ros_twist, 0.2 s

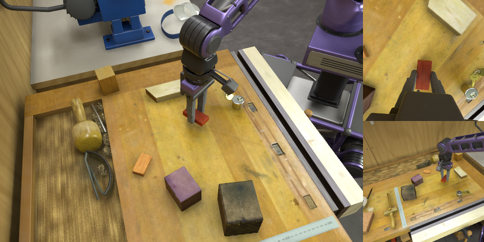R 276 592 52, 6 -1 -100, -21 -98 -1, 29. Camera 44 1041 649, 33 -54 -78, -88 -47 -5

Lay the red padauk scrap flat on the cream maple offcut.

twist: {linear: {x: 0.078, y: -0.045, z: 0.046}, angular: {x: 0.00, y: 0.00, z: 0.67}}
gripper: {position: 0.017}
